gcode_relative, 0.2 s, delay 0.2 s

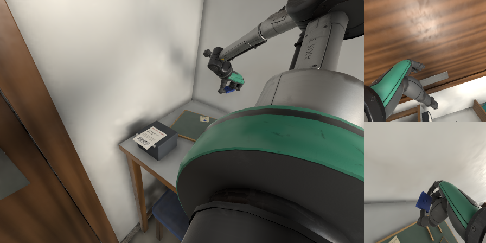R 210 -783 1065, 4 -29 -96, -60 -77 21, 26, tips 16 19 106, 17 75 107, 6 45 63, -10 42 56, -22 41 51. L 346 220 1103, 21 -91 36, -98 -19 8, 96, tips 15 12 123, 21 -106 124, 4 -106 125, -13 -107 122, -28 -104 102. Base. Head -60 33. Camera 83 -77 1351, 37 -73 -58, -86 -50 8

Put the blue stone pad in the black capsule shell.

T1 G91 G1 X-40.8 Y7.7 Z-5.9 A0.8 B-3.9 C-12.6 S10.7
